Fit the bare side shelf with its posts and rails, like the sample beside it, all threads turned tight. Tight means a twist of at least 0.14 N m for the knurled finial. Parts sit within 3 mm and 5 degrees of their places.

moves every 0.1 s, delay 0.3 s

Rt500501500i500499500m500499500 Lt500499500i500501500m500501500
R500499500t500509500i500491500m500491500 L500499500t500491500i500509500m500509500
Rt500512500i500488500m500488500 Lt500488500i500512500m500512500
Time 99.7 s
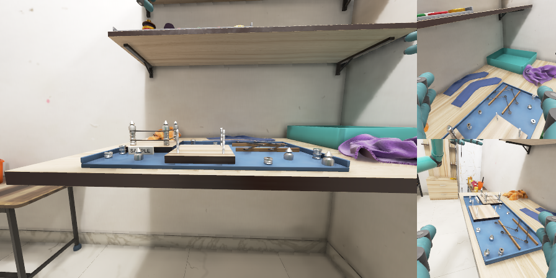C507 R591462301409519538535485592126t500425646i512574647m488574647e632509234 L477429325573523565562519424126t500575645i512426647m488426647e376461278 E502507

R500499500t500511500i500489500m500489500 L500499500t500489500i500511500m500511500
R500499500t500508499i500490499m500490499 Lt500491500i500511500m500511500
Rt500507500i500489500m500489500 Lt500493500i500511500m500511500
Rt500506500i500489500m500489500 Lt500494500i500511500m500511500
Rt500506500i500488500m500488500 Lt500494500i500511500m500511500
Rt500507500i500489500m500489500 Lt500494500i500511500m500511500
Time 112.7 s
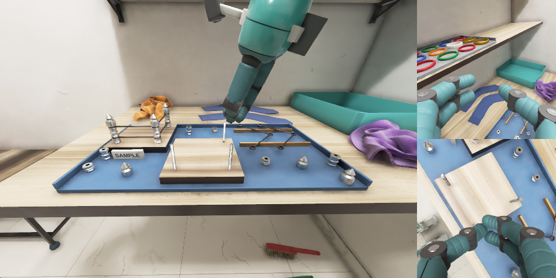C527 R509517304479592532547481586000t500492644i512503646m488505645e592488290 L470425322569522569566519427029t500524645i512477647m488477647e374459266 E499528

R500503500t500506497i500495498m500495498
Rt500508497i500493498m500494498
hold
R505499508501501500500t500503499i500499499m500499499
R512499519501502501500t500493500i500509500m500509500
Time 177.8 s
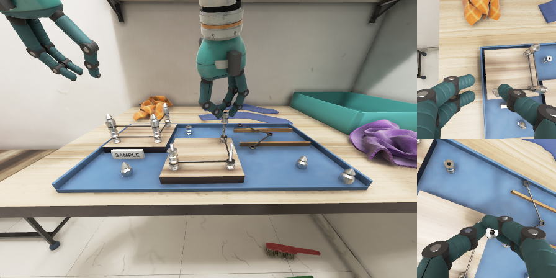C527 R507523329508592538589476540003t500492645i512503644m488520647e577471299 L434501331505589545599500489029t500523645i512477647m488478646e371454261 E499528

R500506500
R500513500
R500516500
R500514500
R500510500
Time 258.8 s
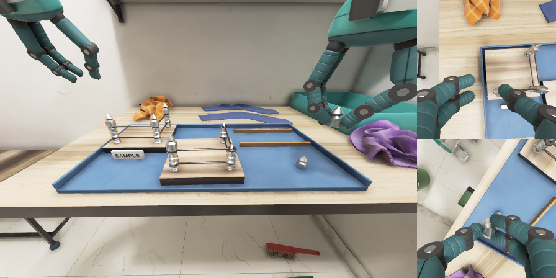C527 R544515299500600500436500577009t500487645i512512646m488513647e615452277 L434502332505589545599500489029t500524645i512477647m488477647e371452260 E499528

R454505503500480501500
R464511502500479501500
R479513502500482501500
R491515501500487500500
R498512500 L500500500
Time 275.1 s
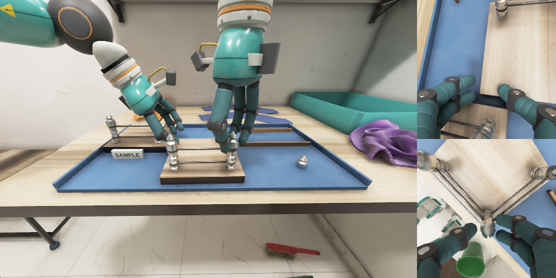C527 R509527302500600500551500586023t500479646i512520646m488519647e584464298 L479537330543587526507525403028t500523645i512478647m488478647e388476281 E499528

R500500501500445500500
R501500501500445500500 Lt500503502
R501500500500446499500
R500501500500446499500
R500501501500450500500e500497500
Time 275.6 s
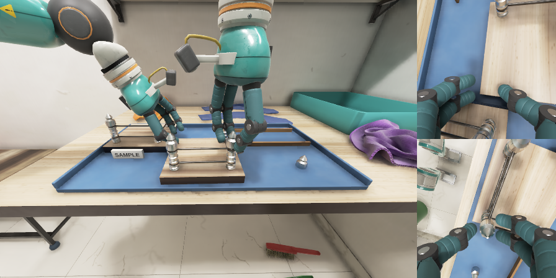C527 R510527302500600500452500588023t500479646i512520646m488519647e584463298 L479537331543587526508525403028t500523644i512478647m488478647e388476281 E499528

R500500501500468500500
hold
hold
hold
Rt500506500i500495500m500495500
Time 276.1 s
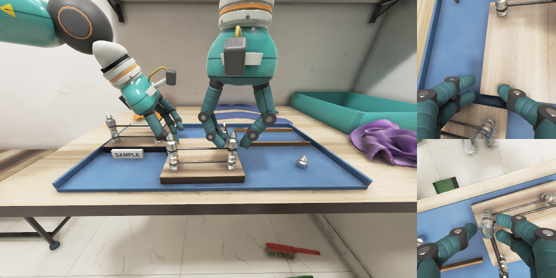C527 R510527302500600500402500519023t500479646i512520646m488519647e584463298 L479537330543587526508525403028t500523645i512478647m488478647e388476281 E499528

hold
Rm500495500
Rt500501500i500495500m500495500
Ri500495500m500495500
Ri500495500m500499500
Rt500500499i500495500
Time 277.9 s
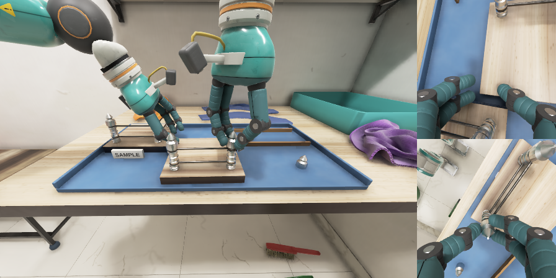C527 R510527302500600500459500591010t500485645i512511646m488513647e584463298 L479537330543587526507525403027t500523646i512478647m488478647e388476281 E499528

R500501500500555501500
R500500500499555500500t500514494i500491496m500486495e500499500
R500500500499555500500
R500500500500556500500m500487495
R500500500500555500500 Lt500503501
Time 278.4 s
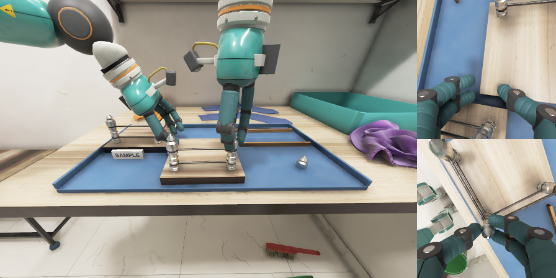C527 R509527302500600500550500587009t500485645i512511646m488513647e584465297 L479537330543587525507525403028t500523645i512478647m488478647e388476281 E499528

R500500500500555500500
R500500500500556500500
R500500500500556500500e501499500
R500500500500555500500
R500500500500555500500
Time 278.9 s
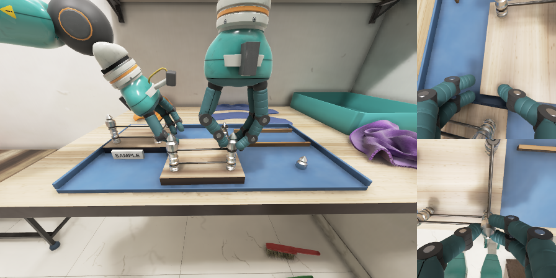C527 R509527303500600500600500501009t500485645i512511646m488513647e584465297 L479537330543587526507525403028t500523645i512478647m488478647e388476281 E499528

R500500499500556500500
R500500499500556500500
R500500499500555500500e501499500
R500500500500555501500
R500500500500556501500
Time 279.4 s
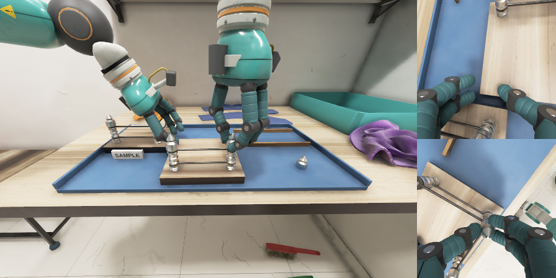C527 R510527303500600500551499414009t500485645i512511646m488512647e584466297 L479537330543587526507525403028t500523645i512478647m488478647e388476281 E499528

R500500500500556500500 Lt500503502
R499500500500555500500
R499500500500555500500e499499500
R499500500500555500500
R499500500500543500500 Lt500504501
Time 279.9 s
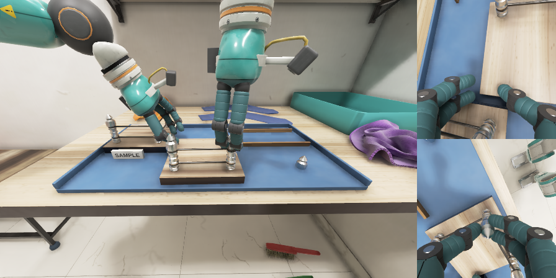C527 R510527303500600500450500413009t500485645i512510646m488512647e584466297 L479537330543587526507525403028t500523645i512478647m488478647e388476281 E499528

R499500500500521500500
hold
hold
R500500501500498500500t500511496i500494498m500490496
R500500501500497500500t500504499i500498500m500496499
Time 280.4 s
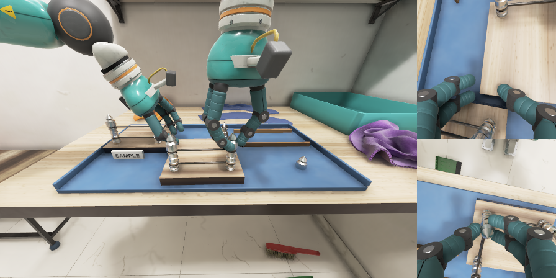C527 R510527302500600500403500476009t500485645i512510646m488512647e584467297 L479537330543587526507525403028t500523646i512478647m488478647e388476281 E499528

R499500501500494500500t500499500i500501500m500501500
R500500501500487500500t500498500i500502500m500502500 Lt500504501
R500500501500470500500t500497500i500503500m500504500
R500500501500454500500t500496500i500504500m500505500
R500500501500447500500i500506500m500505500
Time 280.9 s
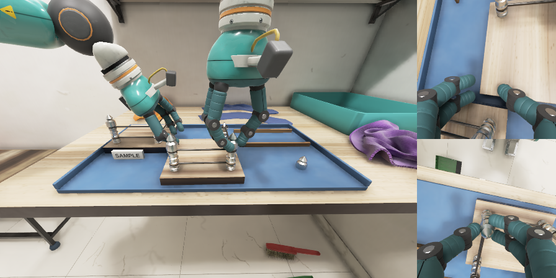C527 R510527302500600500404500472011t500484646i512511646m488513647e584467297 L479537330543587526507525403028t500523646i512478647m488478647e388476281 E499528

R500500501500446500500t500498500
R500500501500446500500
R499500501500445499500e498495501
R499500501500445499500
R499499500500445500500 Lt500504501
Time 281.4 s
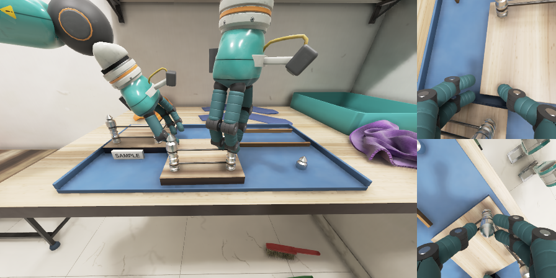C527 R510527303500600500454500411022t500479646i512517646m488518647e584467297 L479537330543587526508525403028t500523645i512478647m488478647e388476281 E499528

R500500500500445500500
R500500500500445500500
R500500500500446500500
R500500500500446500500
R500501500500446500500
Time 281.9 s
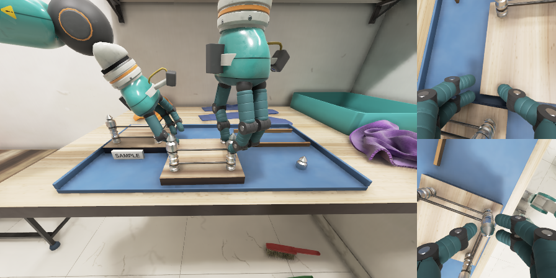C527 R510527303500600500552500415023t500479646i512519646m488519647e584465297 L479537330543587526508525403028t500523645i512478647m488478647e388476281 E499528

R500501500500445500500e499496501
R500500500500445499500
R500499500500445499500
R500500499500445500500
R500501499499445500500
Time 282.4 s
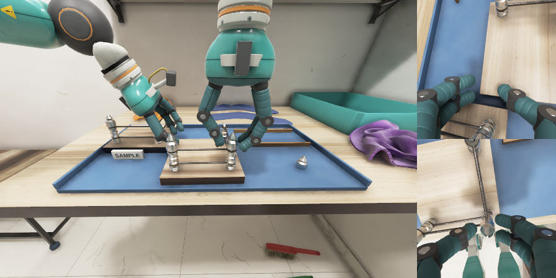C527 R509527303500600500600500500023t500479646i512519646m488519647e584465297 L479537330543587526508525403028t500523645i512478647m488478647e388476281 E499528

R500500500499445500500
R500500500500446500500
R501500500500446500500e501497499
R501500501500446500500
R500500501500445500500
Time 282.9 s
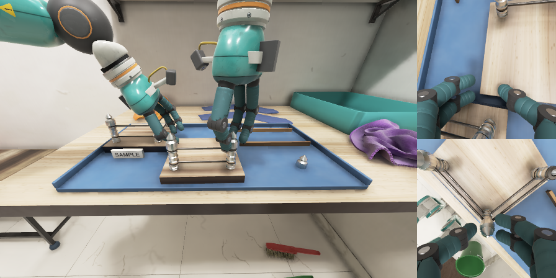C527 R509526302500600500551500586023t500479646i512519646m488519647e584464298 L479537331543587526508525403028t500523645i512478647m488478647e388476281 E499528

R500502500500445500500
R500500500500445500500
R501500501500446500500
R500500501500446499500 Lt500503502
R500500501500449499500e499496501
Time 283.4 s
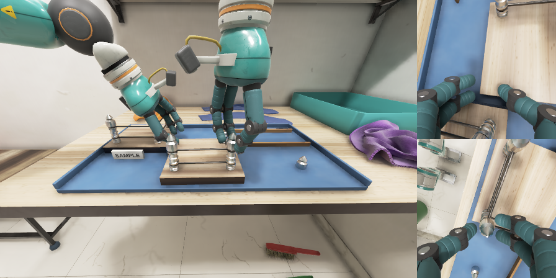C527 R510527302500600500453500588023t500479646i512519646m488519647e584464297 L479537330543587526508525403028t500523645i512478647m488478647e388476281 E499528

R500500501500468500500
R500500500500489500500
Lt500504501
hold
Rt500505500i500497501m500495500
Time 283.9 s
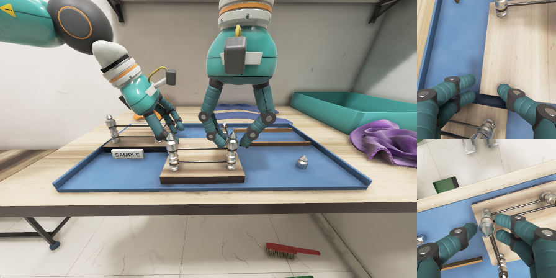C527 R510527303500600500402500519023t500479646i512519646m488519647e584463298 L479537330543587526508525403027t500522646i512478647m488478647e388476281 E499528

Rt500506500i500496501
Rt500506500i500495500m500494500
Rt500506500i500494500m500494500
Rt500501500i500494500m500494500
R500501501t500500499i500494500m500494500
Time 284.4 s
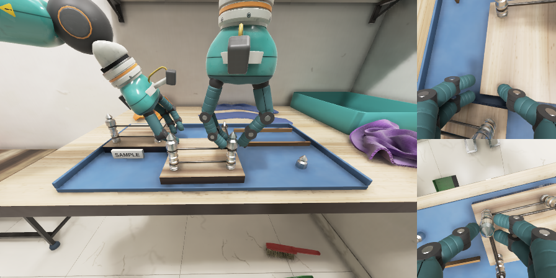C527 R510526302500600500402500518016t500483646i512516647m488516647e584463298 L479537331543587526508525403028t500523646i512478647m488478647e388476281 E499528

Rt500503499i500499499m500498499
Rt500510497i500496498m500495498
Rt500516494i500492496m500492496
Rt500519492i500488495m500488495
R500500501500504500500t500517492
R499500500500523500500m500488495 Lt500504500
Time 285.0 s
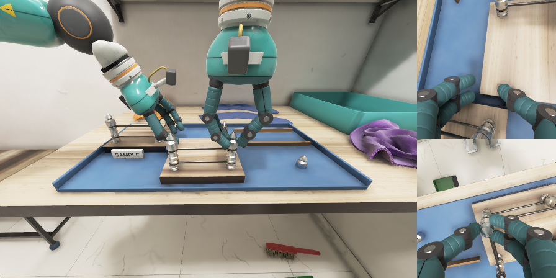C527 R510527302500600500402500518010t500485646i512512647m488511647e584463298 L479537331543587526508525403028t500523646i512478647m488478647e388476281 E499528

R499500500500544500500
R499500500500553501500t500514494i500490496m500489495
R499500501500555501500t500515494
R499500501500556500500t500516493i500489495m500488495e499498500
R499500501500556500500 Lt500503502
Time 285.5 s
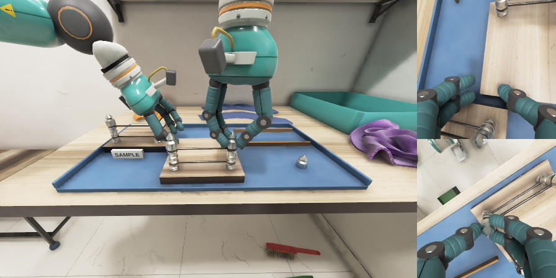C527 R510527302500600500419500558008t500486646i512511647m488511647e584463298 L479537331543587526508525403028t500523645i512478647m488478647e388476281 E499528

R499500501500555500500
R499500500500555500500
R499500501500556500500
R499500501500556501500e501499500
R500500501500555501500
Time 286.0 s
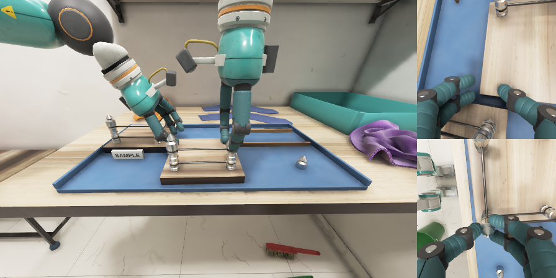C527 R510527302501600500509500600008t500486646i512511646m488511647e584464298 L479537330543587526508525403027t500523645i512478647m488478647e388476281 E499528

R500500501500555500500
R500500501500556500500
R500500501500556500500
R500500501500555500500
R500500500500555500500e499498500
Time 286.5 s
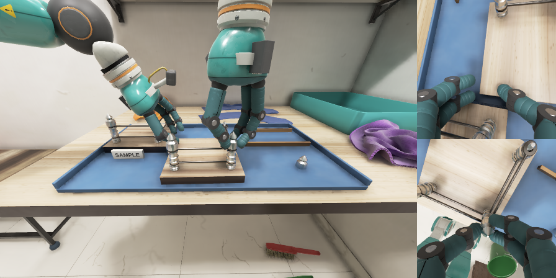C527 R509527303500600500591500541008t500486646i512511646m488511647e584464298 L479537330543587526508525403028t500523645i512478647m488478647e388476281 E499528

R500500500500556500500
R501500500500555500500 Lt500504501
R501500500500555500500t500512495i500492497m500491496
R501500500500556500500t500513495
R500500500500556500500t500514494i500491497m500490496
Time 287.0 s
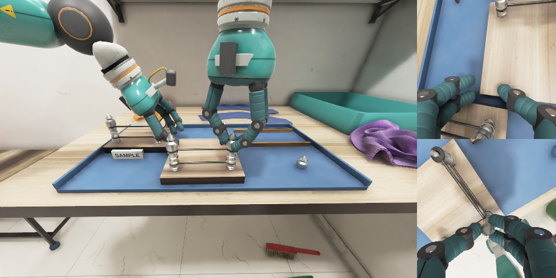C527 R509527303500600500581500442008t500486646i512511646m488511647e584465297 L479537330543587526508525403028t500523645i512478647m488478647e388476281 E499528

R500500500500555500500t500516493i500490496m500488495e500499500
R500500500500556500500t500517493i500489496
R500500500500555500500
R500500500500555501500 Lt500504502
R500500499500555501500e501500500
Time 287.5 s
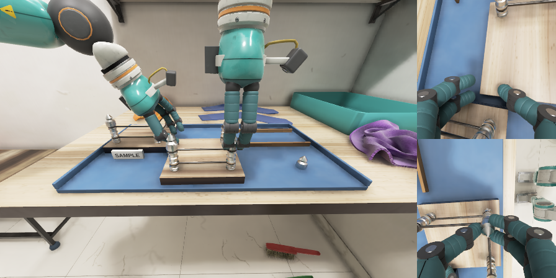C527 R510527303500600500490500400008t500486646i512511647m488511647e584466297 L479537330543587526508525403028t500523645i512478647m488478647e388476281 E499528

R500500499500556500500
R500500500500552500500
R500500500500532500500
R500500500500512500500 Lt500504501
hold
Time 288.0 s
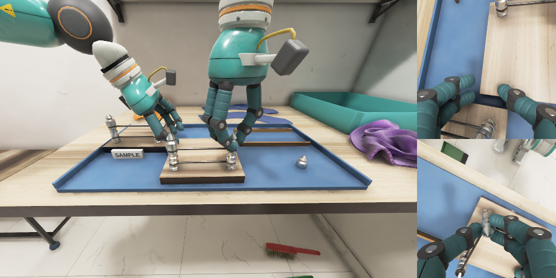C527 R510527303500600500409501458008t500486646i512511647m488511647e584466297 L479537330543587526508525403028t500523646i512478647m488478647e388476281 E499528

hold
R499500500500499500500t500512494i500491496m500491496
R499500500500497500500t500504499i500497499m500497499
R500500500500493500500t500499500i500501500m500501500
R500500500500487500500t500498500i500502500m500502500
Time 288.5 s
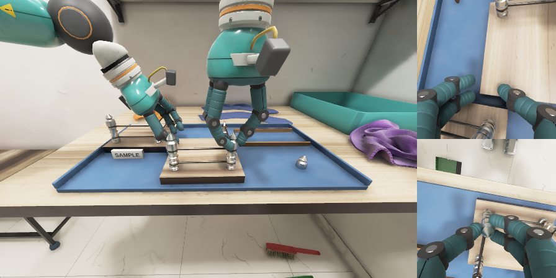C527 R510527303500600500403500476008t500486646i512511647m488511647e584467297 L479537331543587526508525403028t500523646i512478647m488478647e388476281 E499528

R500500501499471500500t500497500i500503500m500504500
R500500501499455500500t500497500i500504500m500505500
R500500501500448500500t500495499i500506500m500508500
R500500501500446500500m500506500e500495500 Lt500504501
R500500501500445500500t500498499m500503500
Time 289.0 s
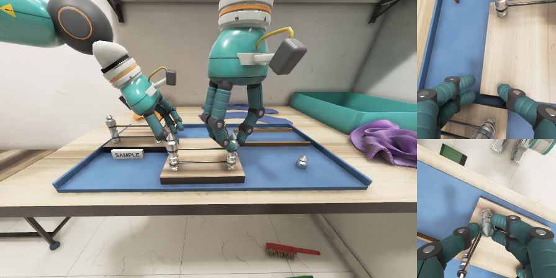C527 R510527303500600499417500445015t500482646i512514647m488514647e584467297 L479537331543587526508525403028t500523646i512478647m488478647e388476281 E499528

R499500501500446500500
R499501500500445500500
R499500500500445500500
R500500500500445500500
R500500500500446500500
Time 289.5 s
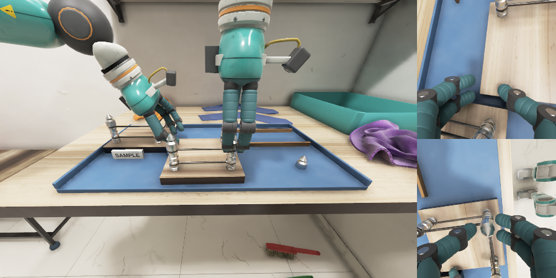C527 R510527303500600500503500400024t500479645i512519647m488520647e584466297 L479537330543587526508525403028t500523645i512478647m488478647e388476281 E499528

R500500500500446500500
R500500500500445500500e499496500
R500500500500445500500
R500500500500445500500
R500501500500446500500
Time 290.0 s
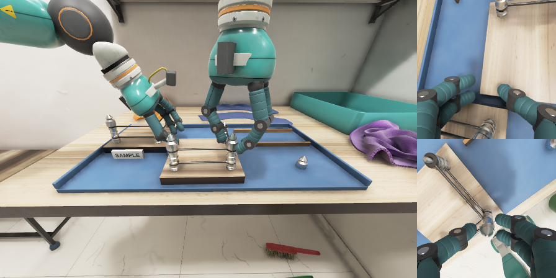C527 R510527303500600500587500451024t500479645i512519647m488520647e584466297 L479537330543587526508525403028t500523645i512478647m488478647e388476281 E499528

R500501500500446500500
R500500500500445500500
R500500500500445500500
R500500500500446500500e501496500
R500500500500446500500
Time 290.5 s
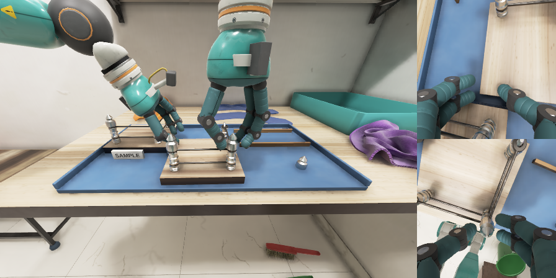C527 R510527302500600500587500550024t500479645i512519647m488520647e584465297 L479537330543587526508525403028t500523645i512478647m488478647e388476281 E499528

R500500500500446500500
R501500500500445499500
R501500500500445499500
R500500500500446500500
R500501501500445500500
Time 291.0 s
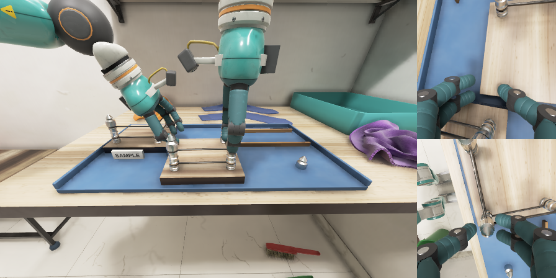C527 R510527302500600500503500600024t500479645i512519647m488520647e584464297 L479537330543587526508525403028t500523645i512478647m488478647e388476281 E499528

R500501501500445500500
R500500501499445500500e500496500
R500500501499450500500
R501500501500469500500
hold
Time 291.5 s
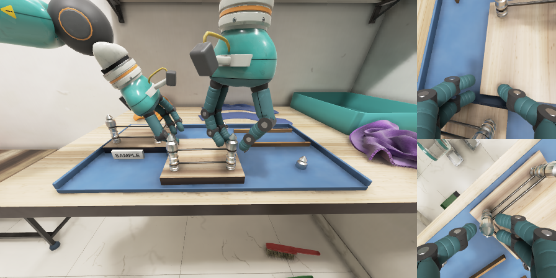C527 R510527302500600500415500553024t500479645i512519647m488520647e584464297 L479537330543587526508525403028t500523645i512478647m488478647e388476281 E499528

R500500500500498500500
hold
hold
Rt500504500i500495500m500495500
Rt500505500i500494500m500494500
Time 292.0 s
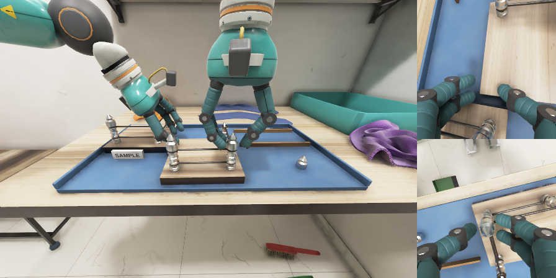C527 R510527302500600500402500518024t500479645i512519647m488520647e584463297 L479537330543587526508525403028t500523645i512478647m488478647e388476281 E499528

Rt500505500
Rt500505500i500494500m500494500
Rt500501500i500494500m500494500
Ri500497500m500497500
Rt500510496i500493497m500493497
Rt500520491i500486493m500487493
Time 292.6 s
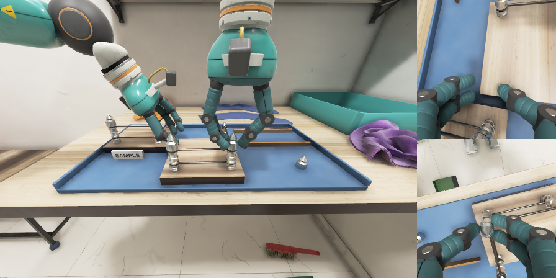C527 R510527302500600500402500518014t500483646i512514647m488514647e584463297 L479537330543587526508525403028t500523645i512478647m488478647e388476281 E499528

R500501501500504500500t500526486i500481490m500481490
R500500501500522500500t500525487
R500499500500542500500t500522489i500484493m500484493
R499499500500551500500t500519491i500486494m500486494
R499499500500553500500t500517493i500488495m500488495
R500499501500553500500e500498500
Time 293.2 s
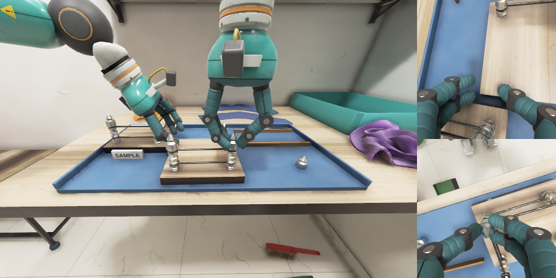C527 R510527302500600499405500532008t500486645i512510646m488511646e584464297 L479537331543587526508525403028t500523645i512478647m488478647e388476281 E499528

R500500500500554500500
R500500500500553500500
R499500500500553500500
R499500500500553500500
R500500501500554500500e500498500
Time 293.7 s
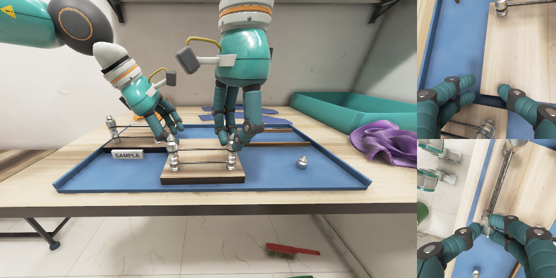C527 R510527302500600500473500596008t500486645i512511646m488511646e584464297 L479537330543587526508525403028t500523645i512478647m488478647e388476281 E499528

R500500501500554500500
R500500500500553500500
R500500500500552500500
R500500500500551500500
R500500500500540500500t500519490i500485493m500486494
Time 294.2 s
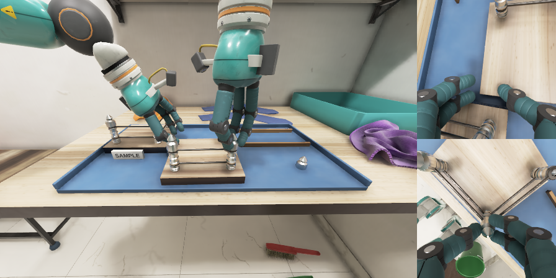C527 R510527302500600500567500574008t500486645i512511646m488511646e584464297 L479537330543587526508525403028t500523645i512478647m488478647e388476281 E499528

R500500500500528500500t500518491
R500499500500522500500t500520490i500484493m500485494
R500499500500521500500t500522488i500482491m500483492e501497500
R500500500500521500500t500523488i500481491m500482492
R501500500500520500500
